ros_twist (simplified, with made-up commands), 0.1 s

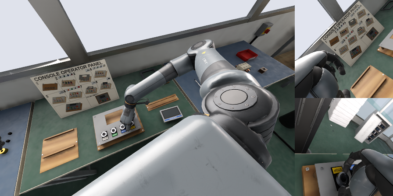R 361 -73 58, 0 1 -100, -56 83 1, 18, tips 17 23 108, 26 71 109, 6 43 75, -13 40 66. L 420 394 291, 0 0 -100, -91 42 0, 19, tips 18 -21 108, 26 -70 109, 6 -44 75, -13 -40 67. Base. Head -33 57. Camera 109 -37 714, 45 -29 -84, -54 -84 0

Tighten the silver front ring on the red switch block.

right_twist: {linear: {x: 0.000, y: 0.000, z: -0.009}, angular: {x: -0.01, y: -0.06, z: 2.14}}
right_gripper: {position: 0.014}
right_thumb: {thumb_x: 0.000, thumb_y: 0.000, thumb_z: 0.000}
right_index: {index_x: 0.000, index_y: 0.000, index_z: 0.000}
right_middle: {middle_x: 0.000, middle_y: 0.000, middle_z: 0.000}
right_ring: {ring_x: 0.000, ring_y: 0.000, ring_z: 0.000}
left_twist: {linear: {x: 0.000, y: 0.000, z: 0.000}, angular: {x: 0.00, y: 0.00, z: 0.00}}
left_gripper: {position: 0.019}
left_thumb: {thumb_x: 0.000, thumb_y: 0.000, thumb_z: 0.000}
left_index: {index_x: 0.000, index_y: 0.000, index_z: 0.000}
left_middle: {middle_x: 0.000, middle_y: 0.000, middle_z: 0.000}
left_ring: {ring_x: 0.000, ring_y: 0.000, ring_z: 0.000}
cmd_vel: {linear: {x: 0.000, y: 0.000}, angular: {z: 0.00}}
head: {pan: 0.00, tilt: 0.00}
